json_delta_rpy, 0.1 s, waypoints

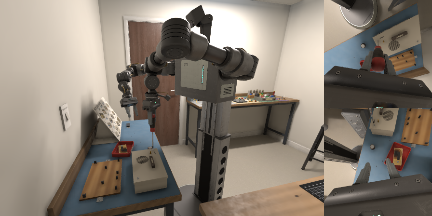R 424 -250 213, -4 57 -82, 100 7 0, 44. L 413 -3 244, 0 0 -100, 85 53 0, 29. Base. Camera 762 637 518, -52 -81 -27, -84 54 0

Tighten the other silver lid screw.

{"right": {"position": {"x": 0.1, "y": 0.1, "z": -0.1}, "rotation": {"roll": 0.0, "pitch": -0.1, "yaw": 0.1}}, "left": {"position": {"x": 1.0, "y": -1.0, "z": -5.3}, "rotation": {"roll": 0.0, "pitch": 0.0, "yaw": -0.2}, "grip": 0.01}}
